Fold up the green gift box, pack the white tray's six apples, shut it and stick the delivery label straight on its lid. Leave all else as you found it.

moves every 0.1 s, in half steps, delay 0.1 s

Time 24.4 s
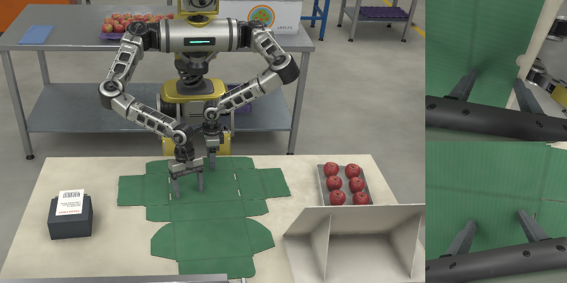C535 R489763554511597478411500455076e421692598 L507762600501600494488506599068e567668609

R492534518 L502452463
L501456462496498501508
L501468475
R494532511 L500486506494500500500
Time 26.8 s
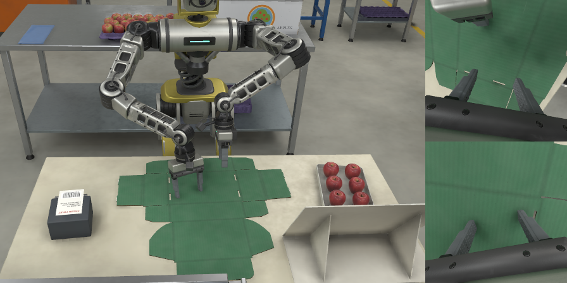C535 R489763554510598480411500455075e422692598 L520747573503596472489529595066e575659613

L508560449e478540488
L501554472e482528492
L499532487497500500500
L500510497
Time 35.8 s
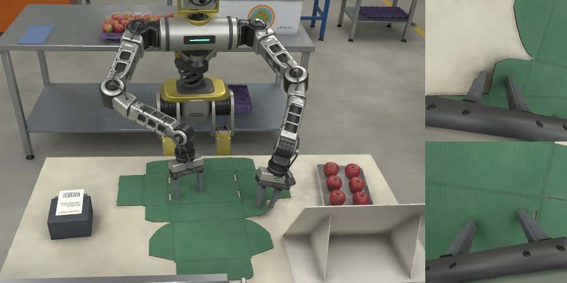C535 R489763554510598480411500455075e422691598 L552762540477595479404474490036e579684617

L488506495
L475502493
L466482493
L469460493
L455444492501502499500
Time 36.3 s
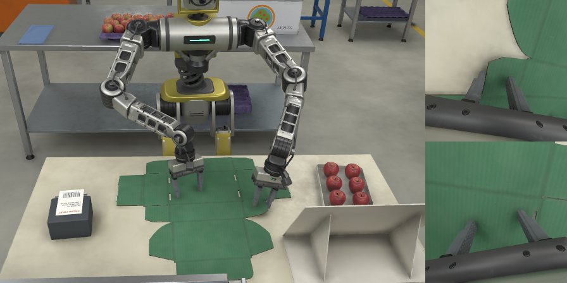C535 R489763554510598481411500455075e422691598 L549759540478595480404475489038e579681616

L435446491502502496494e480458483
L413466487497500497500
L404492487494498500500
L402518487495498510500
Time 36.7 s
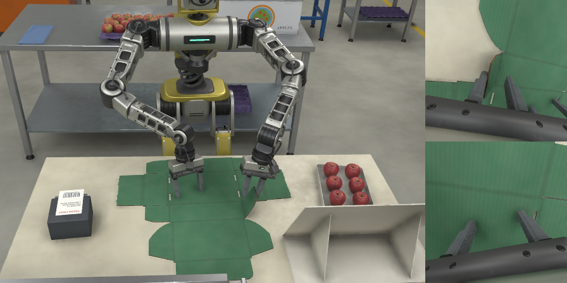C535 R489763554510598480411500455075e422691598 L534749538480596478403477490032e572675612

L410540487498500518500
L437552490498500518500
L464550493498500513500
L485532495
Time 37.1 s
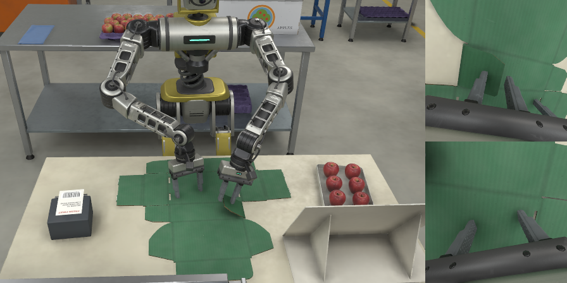C535 R489763554510598480411500455075e422691598 L518757536470592476406467490032e563684611

hold
L507488499500500497500
L518468500502500493500e521466497
L545456502502500487500e534452496
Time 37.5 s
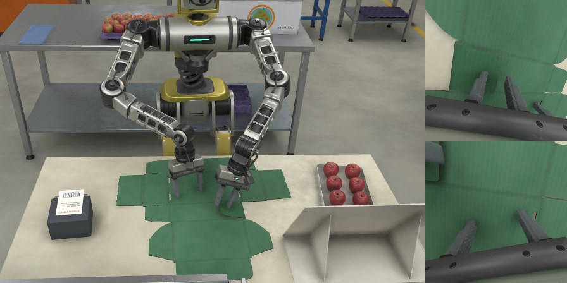C535 R489763554510598480411500455075e422691598 L518757536470592476406467490032e565682610

L565456503502500485500
L566472505502500485500
L551490503502500487500
L530502500
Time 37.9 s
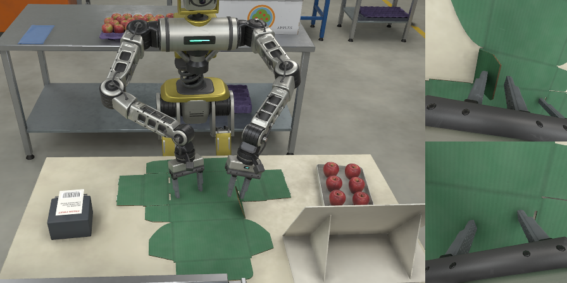C535 R489763554510598480411500455075e422692598 L530749538481595476403478490032e572675612

hold
hold
hold
hold
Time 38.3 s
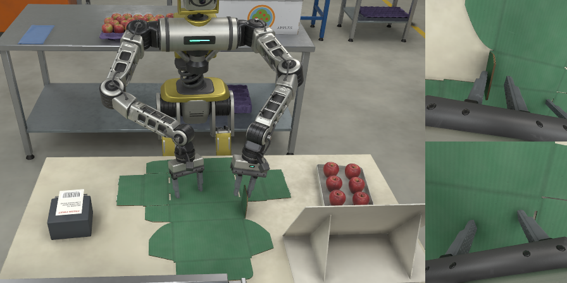C535 R489763554510598480411500455075e422692598 L533749538482596477403479489032e573675612

hold
R496524501 L503504497502500496492
R497518500 L507506496502500490477
R499512499 L512506495502500482500
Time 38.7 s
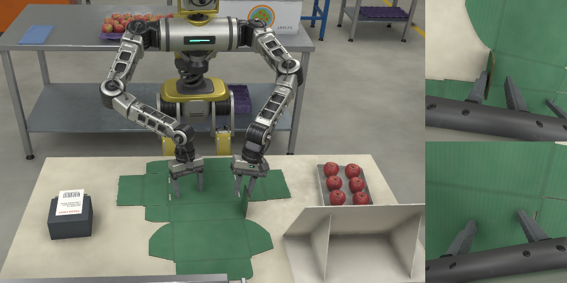C535 R489763554510598481411500455075e422691598 L533749538484596477402482489015e572674611

R500506497 L513506494502500479491
R500504497 L513508494502500482500
L506508497501500489500
hold
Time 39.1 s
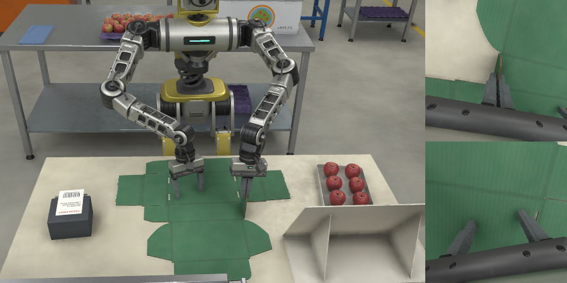C535 R489763554510598481411500455076e423691598 L535749537497598479401495490002e567673610

hold
hold
R500504503 L507508502
R498504515 L505508514
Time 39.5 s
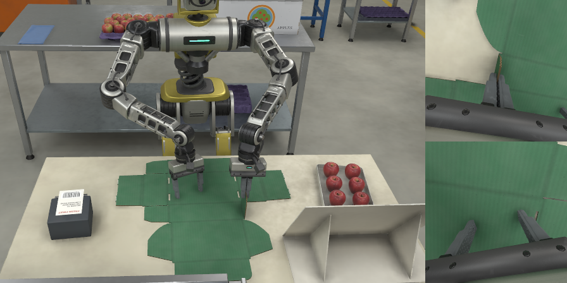C535 R489763554510598481411500454076e422691598 L535749537497598479401495490002e568673610

R496504528 L503510527
R495504537 L500510535
R495504534 L498510537e521484505
R498504521 L499510525e510488502
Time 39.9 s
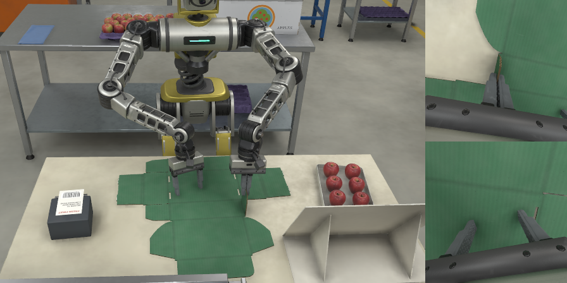C535 R489763560510598481411500454076e419692599 L535749542498597478401496489002e573670611

L498510513504502499528e501502501
R499508501 Le499504501
R497514500 L500504503503502500521
R497518503 L500476503
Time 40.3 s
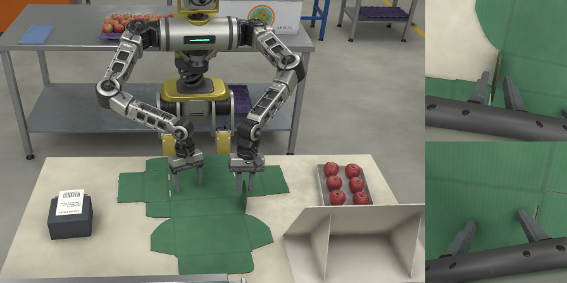C535 R488763562510598481411500454076e419692599 L535750544499598479401497489034e573669611

R497522503 L498458510503500500503
R496528504 L498454518504506499500
R494530505 L499462528506514497503
R494532505 L499482538504524496500
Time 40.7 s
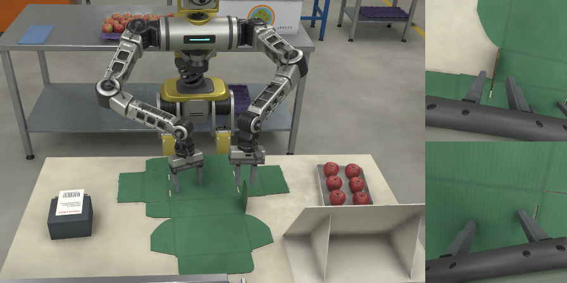C535 R488763562510597480411500454076e418692600 L535742548499598481400498493040e577664613

L499498544502532493500
L500504548502534493500
L499504550502536493505
L499506550502536493500e525486515
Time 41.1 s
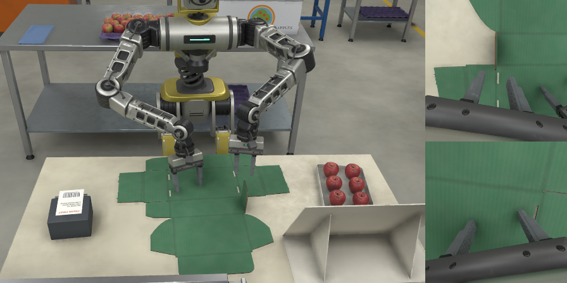C535 R488763562510597480411500454076e418692600 L535740558499598482401502516045e583661616

L499504550502536493503e522482515
L499504550502534493500e522486515
L499504550500534492500e516488512
L499504550500536492500
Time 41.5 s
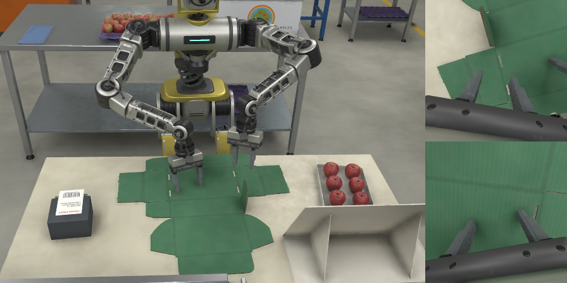C535 R488763562510597480411500454076e418692599 L535741570500598483409507542048e588658619

L499504550502536493505
L500504548502534493500
L499506550502534493500
L490508549502536493500
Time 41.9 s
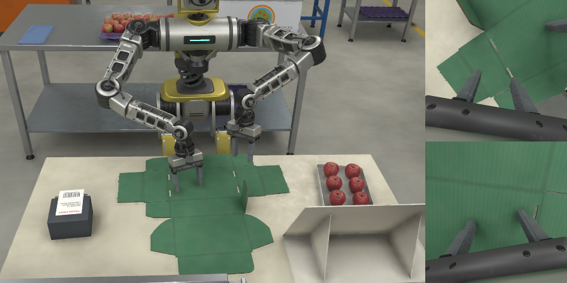C535 R488763562510597480411500454076e418692599 L535741581501598482424512564053e592657622

L482510549500536492505
L469514547499534490500e482494486
L458518546498534491503e466496477
L447524545498536491500
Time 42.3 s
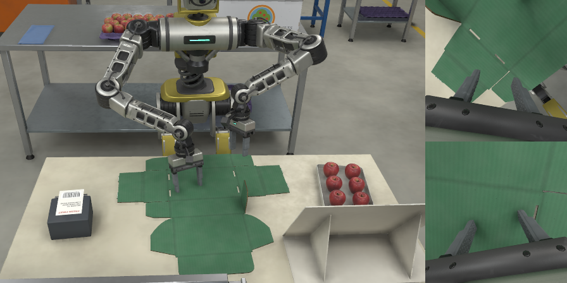C535 R488763562510597480411500454076e418692599 L530743592503598481445517582061e588656620

L442526547498536491500
L437526546496534493500
L437528546496534493505
L440528544496534493500
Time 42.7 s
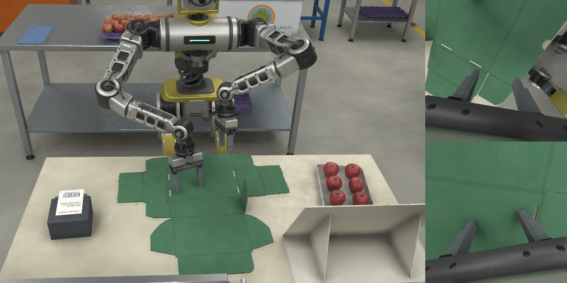C535 R488763562510597480411500454076e418692599 L517749603503597477470523593066e575660612

L444530540496530493500
L462536524499520496500
L481536506500510497500
L496524498
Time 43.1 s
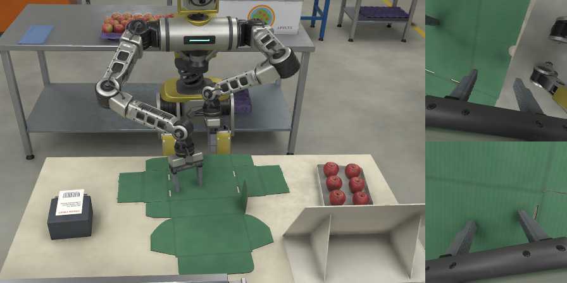C535 R488763562510597480411500454076e418692599 L507756610503597474489526596066e565666609

hold
hold
hold
hold
hold
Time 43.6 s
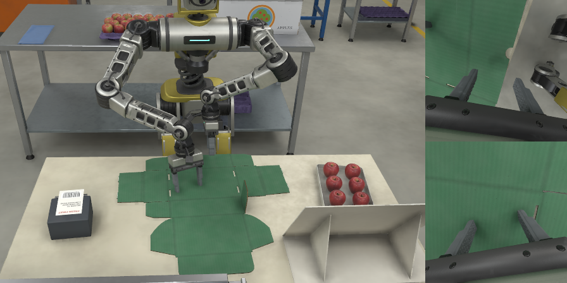C535 R488763562510597480411500454076e418692599 L507757610503597474490526596066e564666609

L500500497
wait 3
L499512493494500500500
L498520489486500499500e480514496
L496524487485498498500
L498522486486498499500
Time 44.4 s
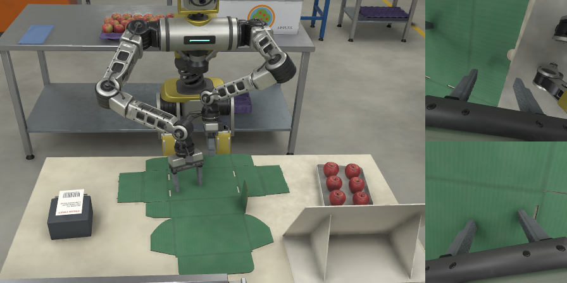C535 R488763562510597480411500454076e418692599 L506760608504594466489534593066e561669608

L501514480492498500500
R494532508 L503502476
R494532511 L501498480
L501494486
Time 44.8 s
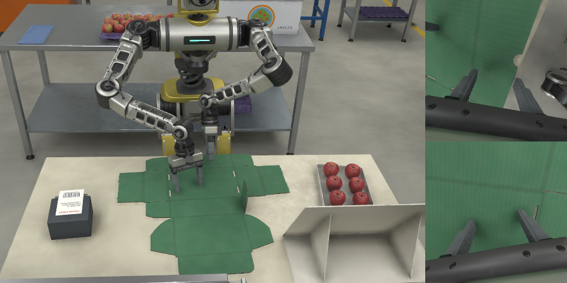C535 R488763562511597479411500454076e418692599 L506762605504593464489537592067e561670608

L502480482500500500500
L504462475501500501500
L505448461507498502500
R494532508 L505448449513498502500
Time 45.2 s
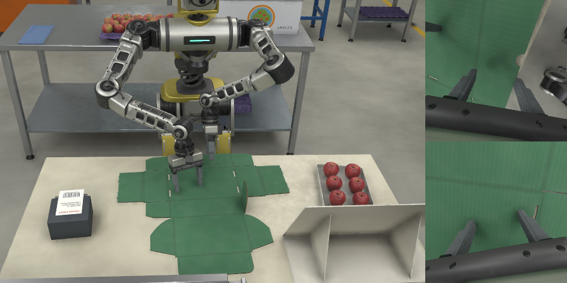C535 R488763562511597479411500455076e418692600 L507757604504594467489533594068e564664609

R495532507 L507458448515500502500
R494532505 L509472468515500502500
L505486482510500502500e512482505
hold
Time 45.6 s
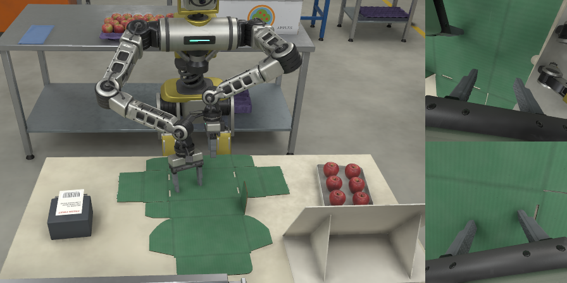C535 R488763562510597480411500455076e418692599 L508749595502597478488522597066e569658610

hold
hold
L500502497
R496528504 L497504500
R499510501 L489512515494500500500
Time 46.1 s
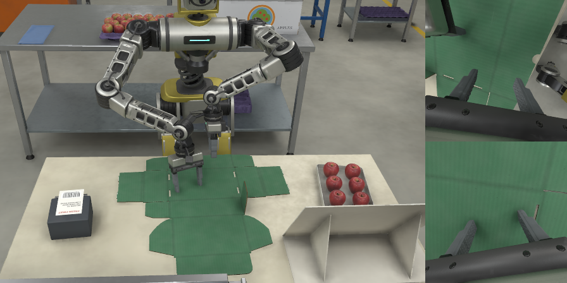C535 R488763562510597480411500455076e418692599 L508749595503597478488522597066e568658610

R503492497 L481522536489502499500
R519486485501488501500e520484490 L473534551485502498500
R537484472499478501500 L470544554485502498500
R546492467499474501500 L481550533490500498500
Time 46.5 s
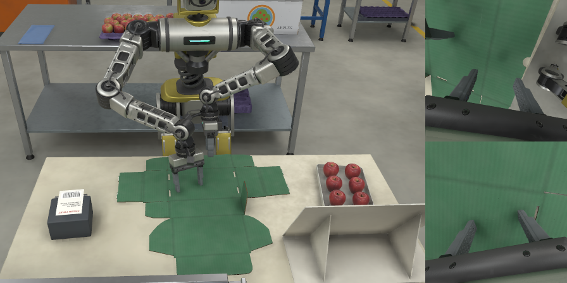C535 R491761560510598482414500450076e422690598 L504754603503595469490531595066e560664608

R547500468499474501500 L494546508494500500500
R531512480499482501500 L500528497
R513524496 L501510499
R501524507
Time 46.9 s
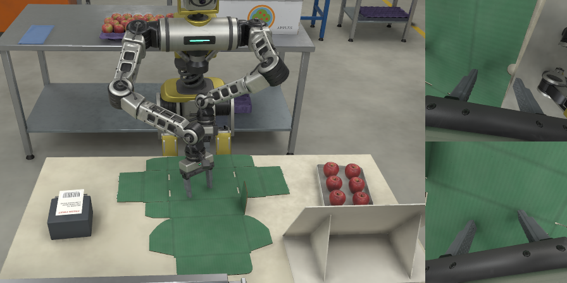C535 R499762554512598483422498437076e431691597 L502762606503594466490535593066e557670607

R497522511
R495528515
R493532519
R493532519501498504500
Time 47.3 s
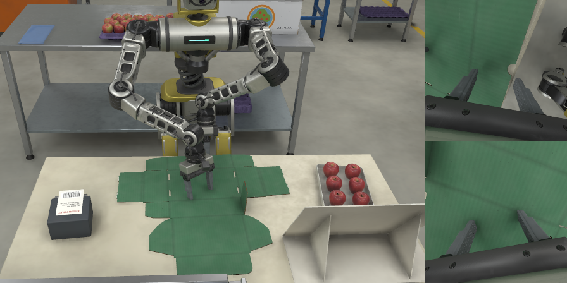C535 R499763555514597482422499437075e429692597 L502762606503594466490535593066e558670607

hold
hold
hold
L502500490
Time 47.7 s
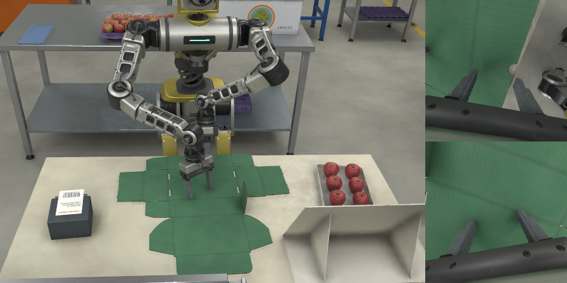C535 R499763555515597481422499437075e429692597 L502762606504594466490535593066e558670607

L504500483
L504500483
L504498480
L504496480
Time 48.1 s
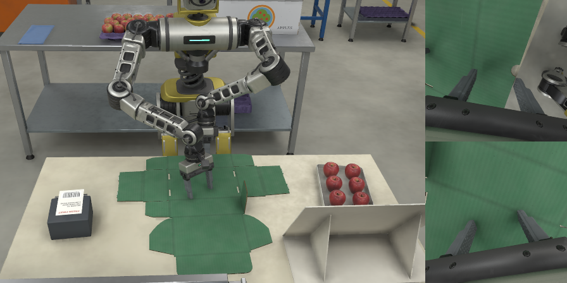C535 R499763556515597481422499437075e428692597 L503762605503595467490533594068e559669608

L504490480
L504482478
L504472478496498498506e504472499
L504464475497498500500e507466502
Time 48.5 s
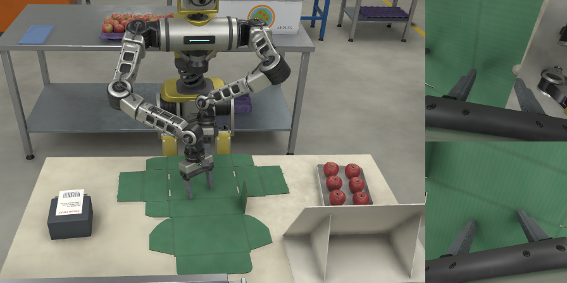C535 R499763556515597481422500437075e428692597 L503760604504595468490532594068e559667607

R494534514 L503468476499498501500e507470502
L503484476e504488502
hold
hold
